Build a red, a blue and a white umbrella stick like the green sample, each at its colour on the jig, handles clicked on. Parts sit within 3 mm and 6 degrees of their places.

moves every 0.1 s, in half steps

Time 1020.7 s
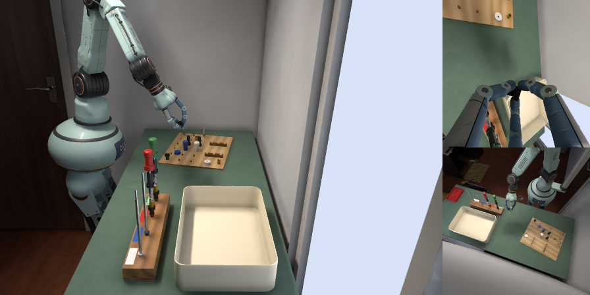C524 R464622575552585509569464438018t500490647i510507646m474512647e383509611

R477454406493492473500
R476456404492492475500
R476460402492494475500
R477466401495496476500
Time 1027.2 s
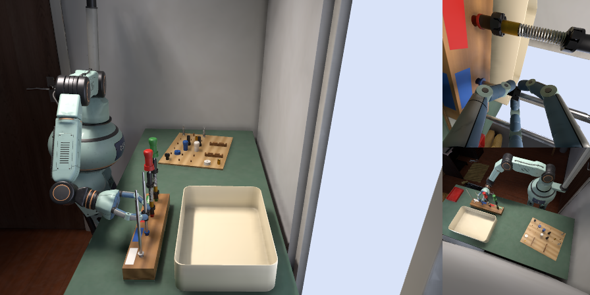C524 R446663479597523499522408469018t500490647i509507646m474512647e378584535

R500546500
R500538500
R500520500
hold
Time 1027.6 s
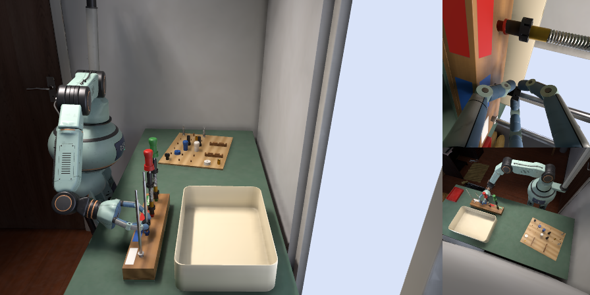C524 R446672479597523499522408469018t500490647i509507646m474512647e378591534

hold
Ri498497500m495503500
Ri497496500m494504501
Ri498495500m494504501
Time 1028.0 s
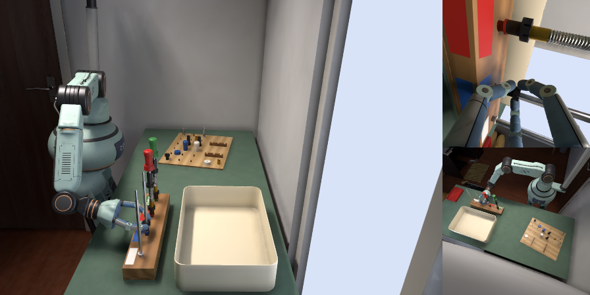C524 R446672479597523499522408469019t500490647i509505646m470514647e378590535

Ri498497500m493504500
Ri500501500m495504500
Rm496504499
Ri501502500m496504499
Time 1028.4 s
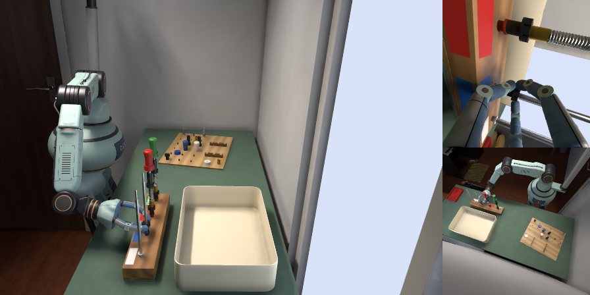C524 R446672479597523499522408469023t500490647i508503647m465518648e378590535

Rm495504499
hold
hold
Rm499501500
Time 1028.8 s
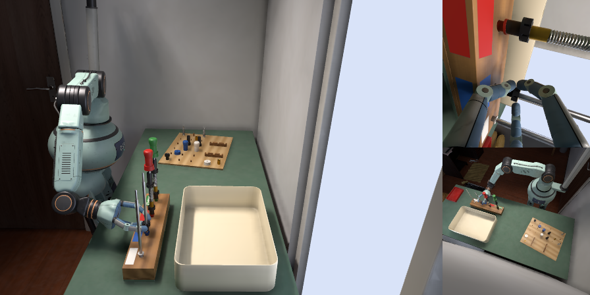C524 R446672479597523499522408469028t500490647i509505647m459523647e378590535

hold
hold
R500502504
R497502508
R481496506
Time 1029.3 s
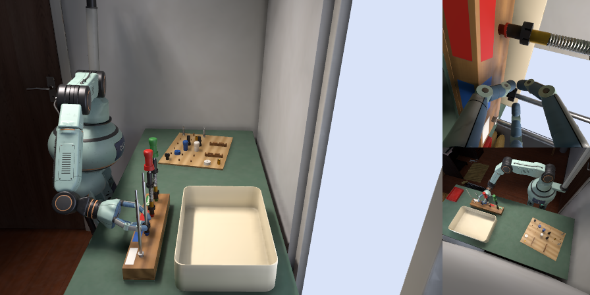C524 R445672480597523499522408469028t500490647i509505647m459523647e378590535

R463490500
R449486497
R445486498
R452488500
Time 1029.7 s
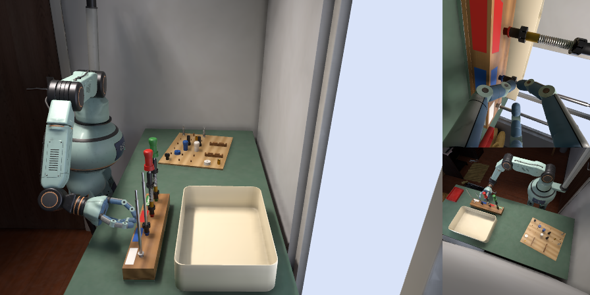C524 R434669480597523499522408469028t500490647i509505647m459523647e372587534

R466492501
R483496500
hold
hold
hold
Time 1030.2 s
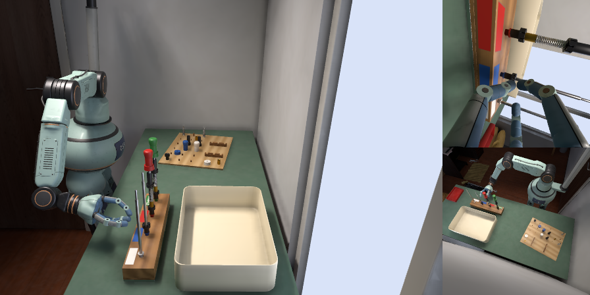C524 R431669480597523499522408469028t500490647i509505647m459523647e369585534

R497496514500498504500t500488500i510506500m522488500
R494492533498498512500
R489486554497496519500
R487482574495494526500t500497500m509495499
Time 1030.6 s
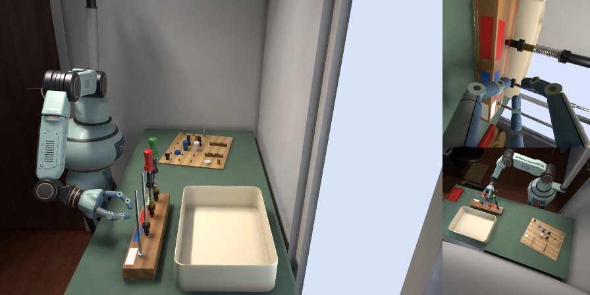C524 R430667486595531500529409470027t500480647i517510646m478512647e370576536

R483478591495492530500
R480476601495490535500
R484474606493488537500
R489474606493488535500
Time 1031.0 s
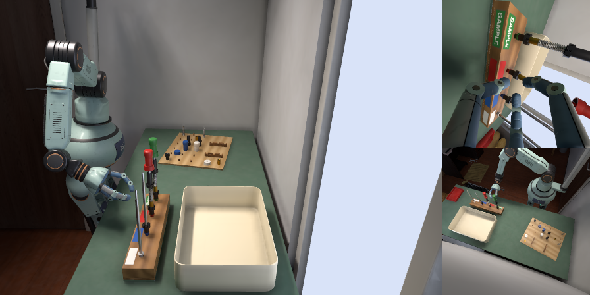C524 R426663505587550502549416476026t500479647i518511647m482511646e372552546

R496478607493486535500
R501480605493484535500
R508480605492482533500
R515482606491480532500
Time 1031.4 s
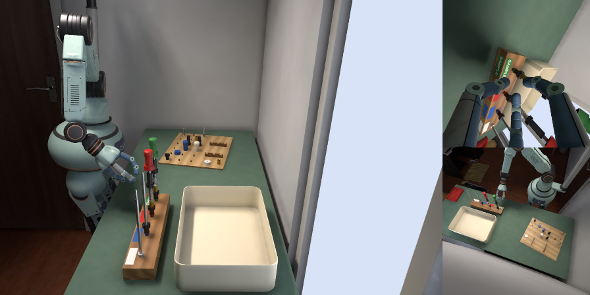C524 R425659531568573506573432489026t500479647i519511647m482511646e379533562

R522484608490476530500
R529486605490476530500
R536488600490476528500
R541488602491474525500
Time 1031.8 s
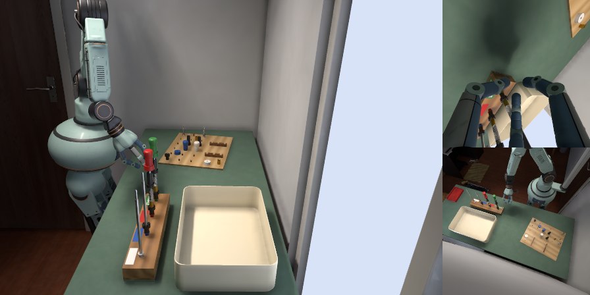C524 R430656554550586509586450507026t500479647i519511647m482511646e388522581

R545490601492472523500
R548494597494470522500
R548496597493470520500
R546496598492470516500
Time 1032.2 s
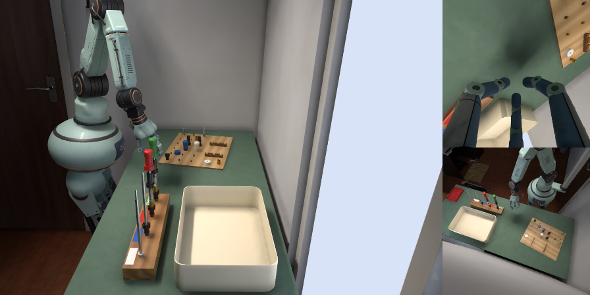C524 R440655576532594512589466529026t500479647i519511647m482511646e395517597

R542498599493470514500
R542498599493468514500
R540500600494468513500
R538502599494468511500
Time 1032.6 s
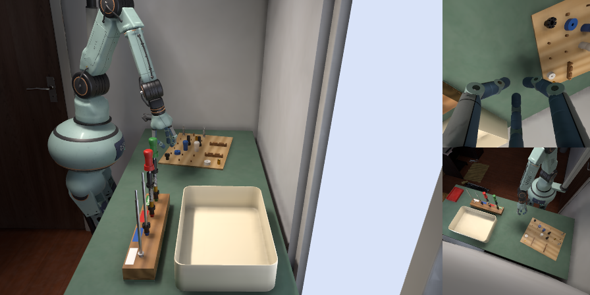C524 R448655599518598512583478552026t500479647i519511647m482511646e401516610

R536504600493468509500
R533506603494466507500
R531508604493464505500
R529508603493466505500
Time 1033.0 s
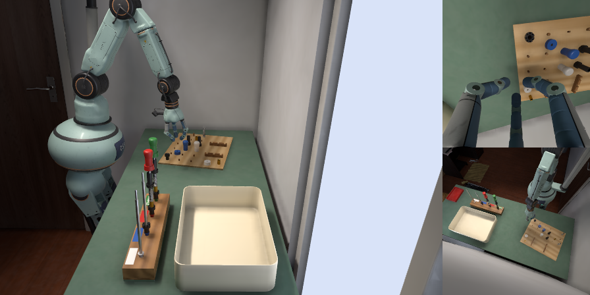C524 R455656621510599509567487573026t500479647i519511647m482511646e407518621

R527510605493466505500
R527512604493468503500
R527514605494468502500
R525516604495470504500
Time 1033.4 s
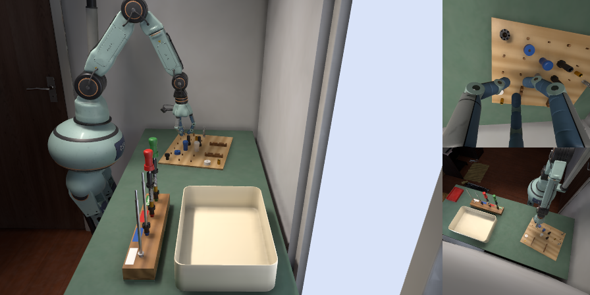C524 R461659644505600504547494588026t500479647i519511647m482511646e413522634

R522518603497474503500
R521518601497478503500
R520520604499480503500
R520522604499482503500
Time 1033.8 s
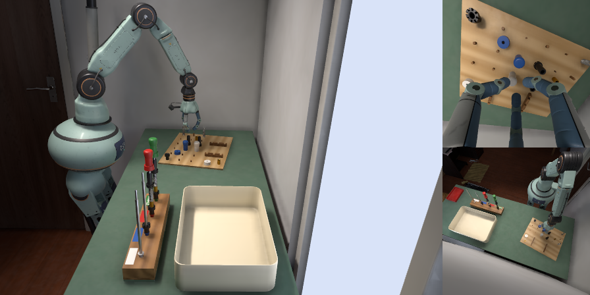C524 R465663667501600501530498595026t500479647i519511647m482511646e419529647

R519524605498484501500
R516524599500488500500
R515524591501492502500
R513522581502494499500
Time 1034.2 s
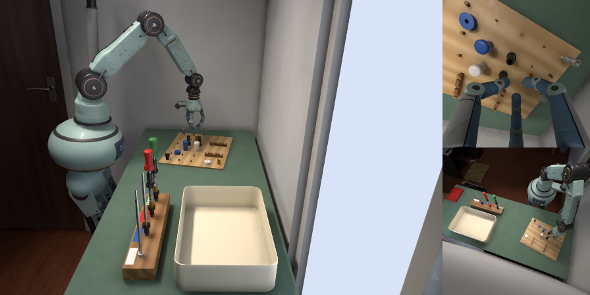C524 R469668690500600500521500598026t500479647i519511647m482511646e423538660

R510518563502496499500
R506512543502498499500
R502506521
hold
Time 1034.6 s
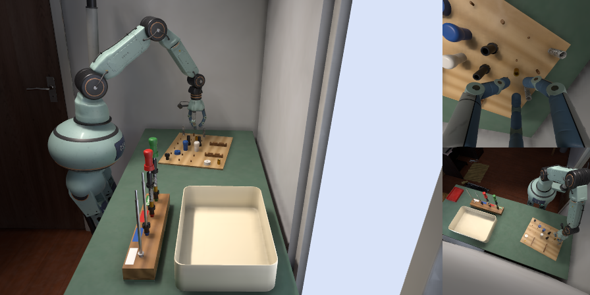C524 R470671700500600500519500598026t500479647i519511647m482511646e424543666

hold
R502514499500504500500
R502530499500508500500
R500540500
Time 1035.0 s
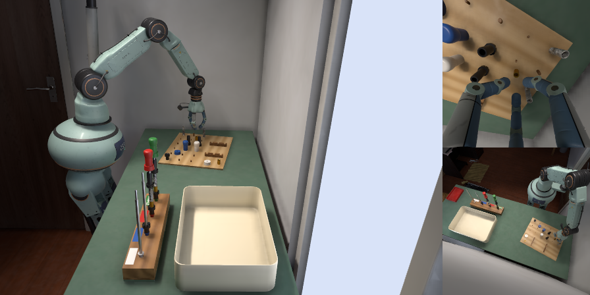C524 R471673700500600500521500598026t500479647i519511647m482511646e425545666

R500542500500502500500
R500546500
R500546500
R500540500500500500500
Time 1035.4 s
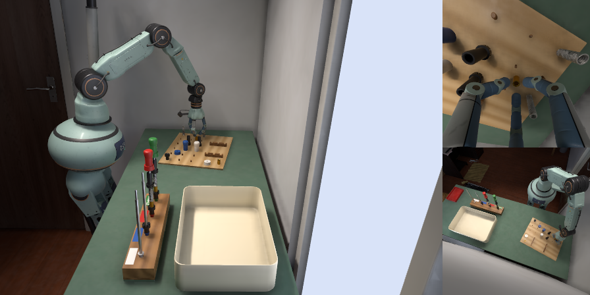C524 R470683700500600500523500597026t500479647i519511647m482511646e429552669

R500532500
R500518500
hold
hold
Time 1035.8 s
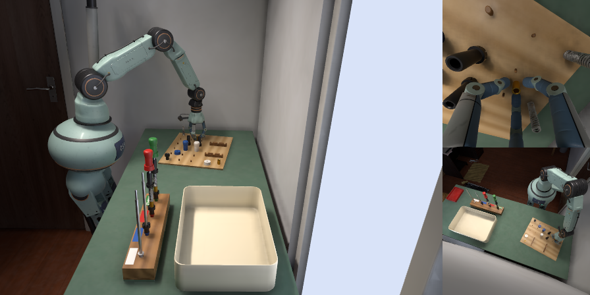C524 R471688700500600500523500597026t500479647i519511647m482511646e430555670

hold
Rt500505500i496497500m504498500
hold
Rt500505500i495497500m504498500
Rt500505500i495498500m504497500
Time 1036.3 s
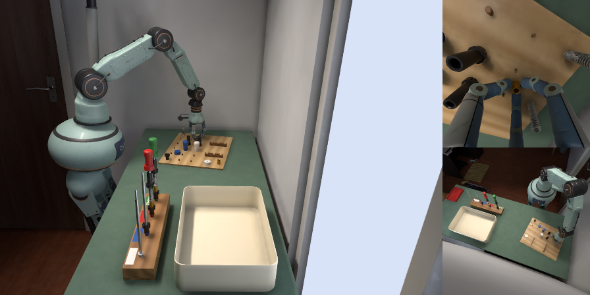C524 R471688700500600500523500597018t500484647i515508647m485509647e430555670

Rt500505500i495498500m504497500
Rt500505500i495497500m504497500
Rt500501500i499499500m501500500
Rt500503498i495497497m505498497
